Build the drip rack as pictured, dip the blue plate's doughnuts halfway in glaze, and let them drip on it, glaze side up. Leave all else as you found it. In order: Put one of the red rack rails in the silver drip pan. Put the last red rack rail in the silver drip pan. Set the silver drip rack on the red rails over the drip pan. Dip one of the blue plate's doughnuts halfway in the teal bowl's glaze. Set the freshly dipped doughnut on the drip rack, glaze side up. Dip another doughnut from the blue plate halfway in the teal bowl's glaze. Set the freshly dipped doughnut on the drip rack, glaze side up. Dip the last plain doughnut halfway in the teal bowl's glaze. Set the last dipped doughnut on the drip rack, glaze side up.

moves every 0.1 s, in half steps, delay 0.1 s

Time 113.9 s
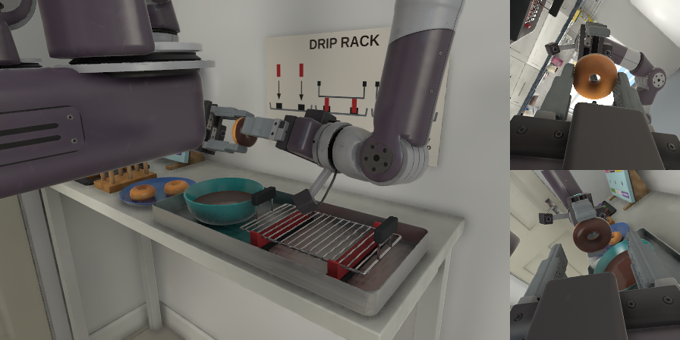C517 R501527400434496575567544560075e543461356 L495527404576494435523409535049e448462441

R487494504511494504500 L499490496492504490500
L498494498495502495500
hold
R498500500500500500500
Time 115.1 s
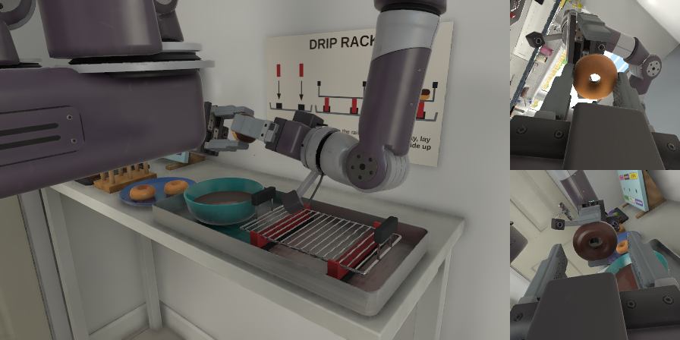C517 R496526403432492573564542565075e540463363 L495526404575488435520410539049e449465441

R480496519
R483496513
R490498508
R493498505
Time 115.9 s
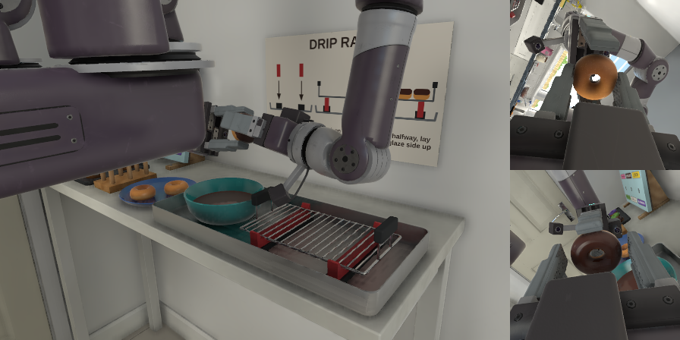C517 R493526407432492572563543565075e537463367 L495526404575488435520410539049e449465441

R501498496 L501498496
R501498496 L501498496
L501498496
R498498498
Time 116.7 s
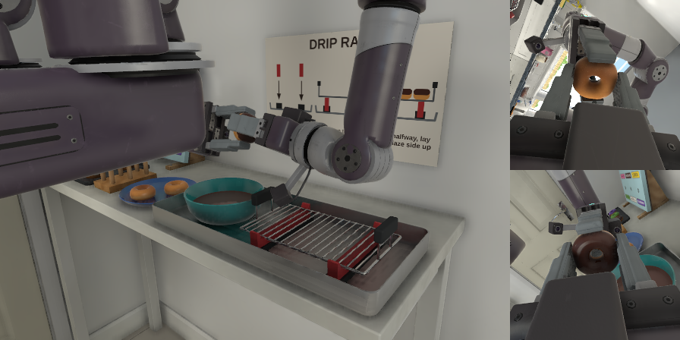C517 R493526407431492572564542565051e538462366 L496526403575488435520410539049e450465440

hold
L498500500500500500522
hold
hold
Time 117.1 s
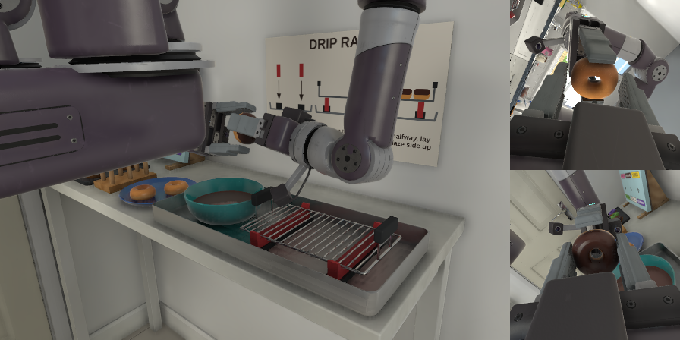C517 R493526407431492572564542565051e538462366 L496526403575488435520410539071e450465440

hold
R500500498 L496498499
R503500496 L491498502
R508502491498500498500 L484502509502500500500
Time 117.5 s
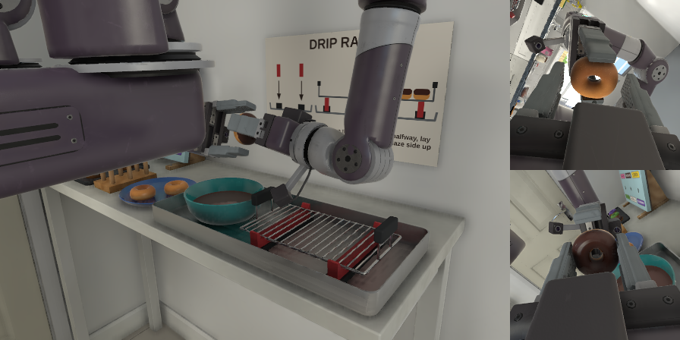C517 R494526406431492572564542565051e538462366 L495526404575488435520410539071e449465441

R513504484495500493500 L477506516507500505500
R523510478488500488500 L470510521512500512500
R530516473481500480500 L465514522517500518500
R534520472478500475500 L461518523522500523500
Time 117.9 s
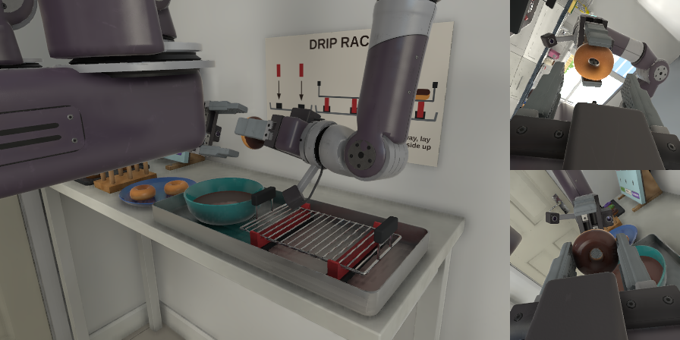C517 R499528402431504573567541561051e541458360 L489528408575499434526409532071e443461445

R536522470477500473500 L461520523526502525500
R538524471475500471500 L461520523527502528500
R539524469473500470500 L461522523529502528500
R539524469473500470500 L459522523529500530500
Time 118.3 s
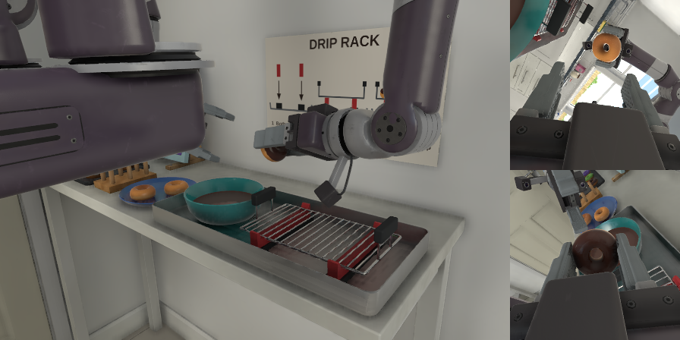C517 R507534396435530570576537554051e541448353 L482533413573525436543411515071e436450447

R539522469473498470500 L459520525529500530500
R539522469473498470500 L457520524527502528500
R541524467473500470500 L456520526529502528500e478452479
R541524467473500470500 L458520526529500530500e479454471
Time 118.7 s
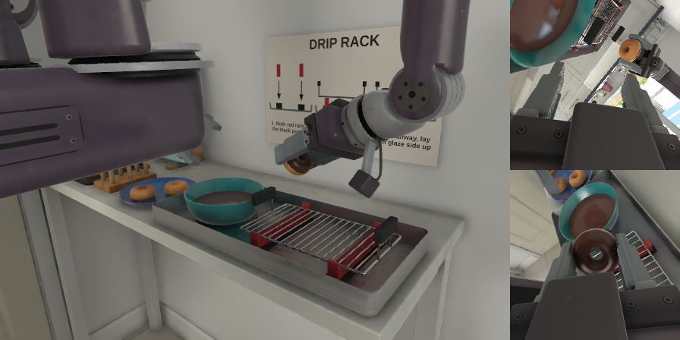C517 R516539390444555562583530548051e539439350 L473537418565551444560420498071e430440444

R541522465473500470500 L458520526529500530500
R541520465473500470500 L456520526529502530500
R541520467475498471500 L456518526529502530500
R543520468473498470500 L456518528529500530500
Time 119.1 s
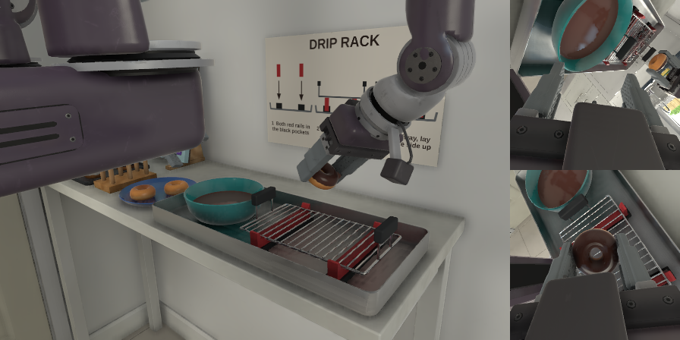C517 R525543383458576550588520543051e536432349 L464541424552573457575436483071e428432439

R543520466473500470500 L454518528529500528500
R541522467473500470500 L454518528527500528500
R535526468473500470500 L452520529527500530500
R527530475475500471500 L447524532526502532500
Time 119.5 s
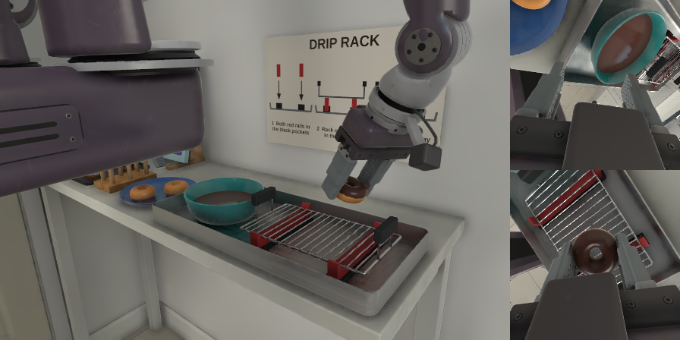C517 R534549376476591535591509540051e533429350 L455546430536589473586457472071e427427435

R520532483477500473500 L442528536526502532500
R510528490481500480500 L438532537526502532500
R503518494486498487500 L434538538526502532500
R499510496493500493500 L438540537523502531500
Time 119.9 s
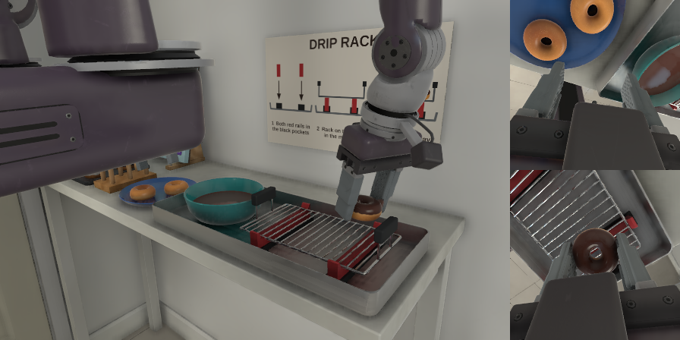C517 R537554374489597522592501540051e530431354 L443553438516598490592482465071e427428435

L445542530519502526500
L459536523514502521500
L475528511508502514500
L487518506
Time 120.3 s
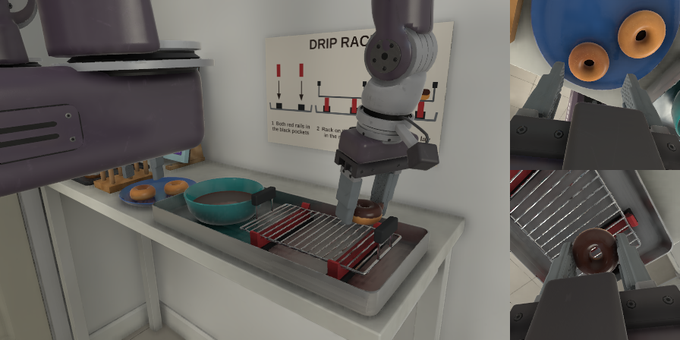C517 R537555373491597521592500540051e530431355 L434560443501600499593499463071e429434436

hold
hold
hold
hold
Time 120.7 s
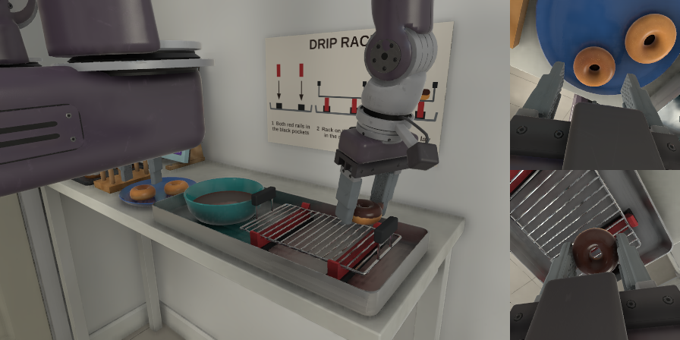C517 R537555373491597521592500540051e530431355 L434561444500600499593500463071e429435436

hold
hold
L500500498
hold
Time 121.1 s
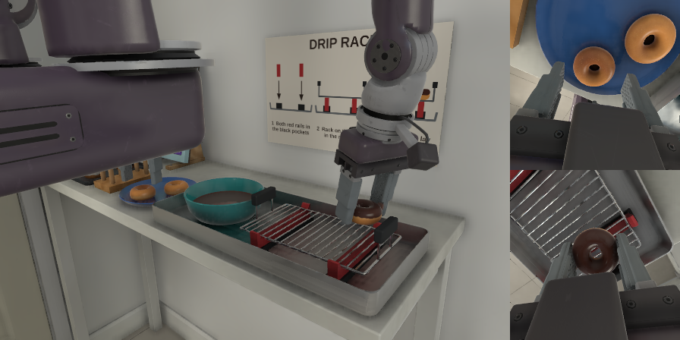C517 R537555373491597521592500540051e530431355 L434561444500600500593500463071e429435436

hold
hold
R498502500 L498502500
R498506500 L496506497
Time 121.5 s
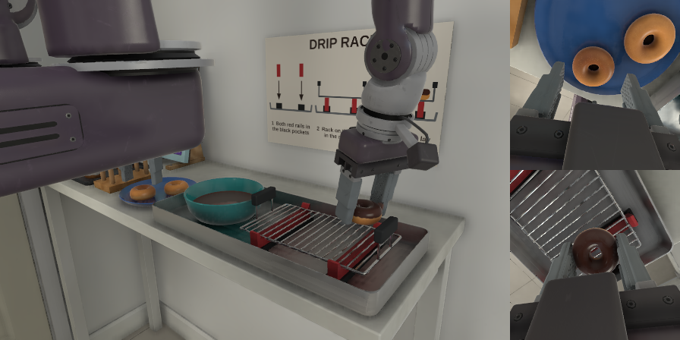C517 R537555373491597521592500540051e530431355 L434562444500600500593500463071e429436436

R498514500 L496512497502500500500
R498520500 L496518497
R496522499 L496520497
R496520499 L496520497500498500500
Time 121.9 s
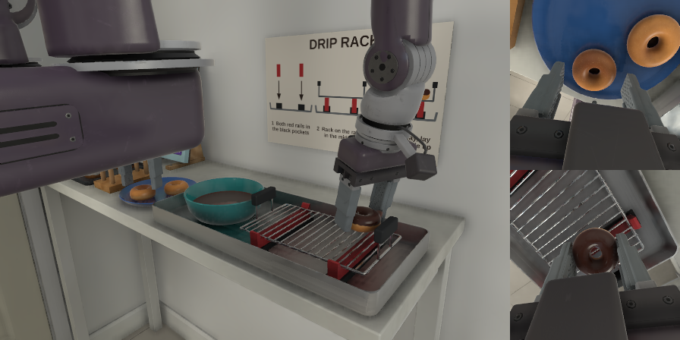C517 R537559374491597521592500540050e531435355 L433565443500600500593500463071e428439435

R498518500 L498518500
R498514500 L498516500
R500508500 L498510500
R498504498 L498504498
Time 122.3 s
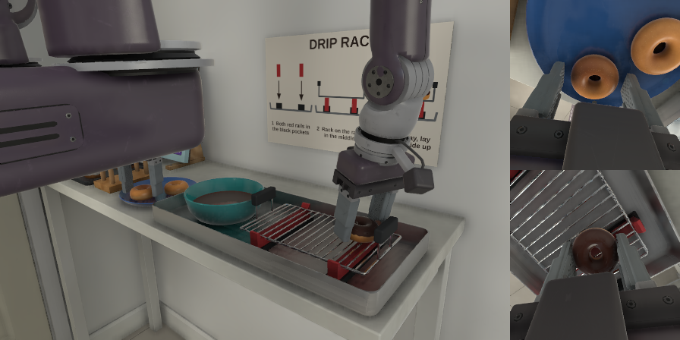C517 R537563374491597521592500540050e531438356 L433569443500600500593500464071e428443435

hold
hold
hold
L498500500
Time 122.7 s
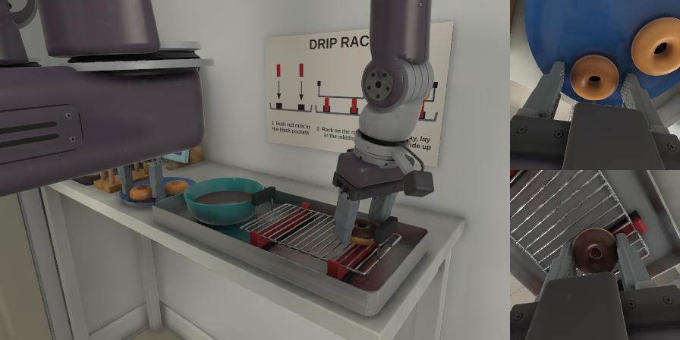C517 R537563374491597521592500540051e531439356 L433569443500600500593500464071e428443435

hold
hold
hold
hold
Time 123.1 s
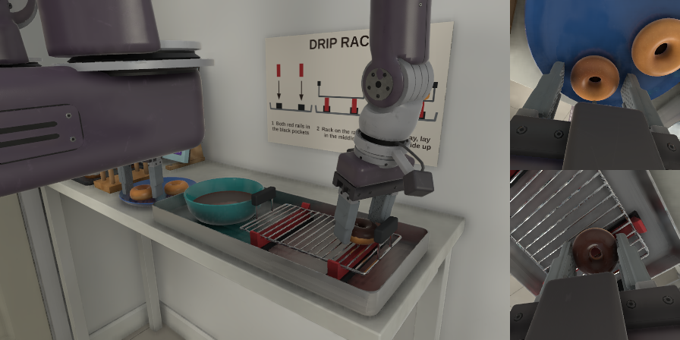C517 R537563374491597521592500540051e531439356 L433569443500600500593500464071e428443435

hold
hold
hold
hold
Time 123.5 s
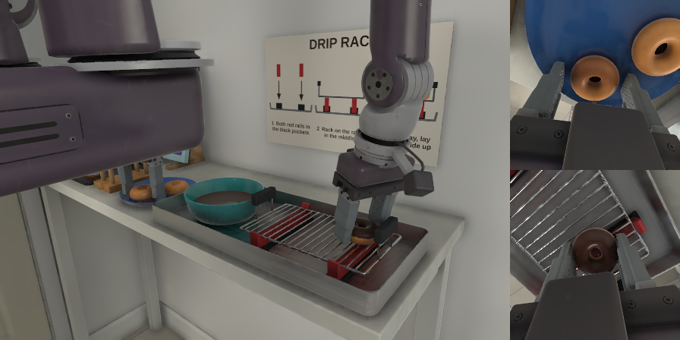C517 R537563374491597521592500540050e531439356 L433569443500600500593500464071e428443435

L498498498
hold
hold
R498498500500500500518 L498500498500498500478
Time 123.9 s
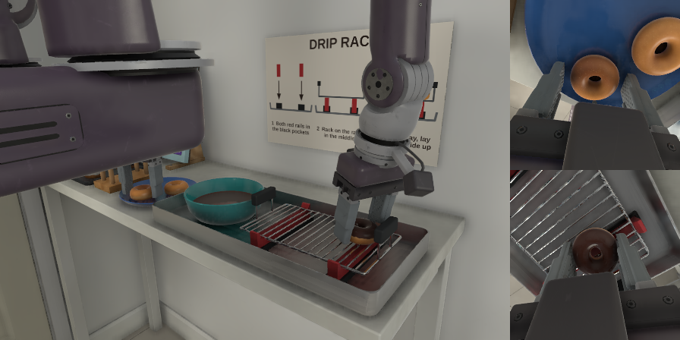C517 R537563374491597521592500540050e531439356 L433569443500600500593500464071e428443435

L498500498500496500500
L498498500500494500500
L500498500500494500500
R498494498 L498494500500496500500
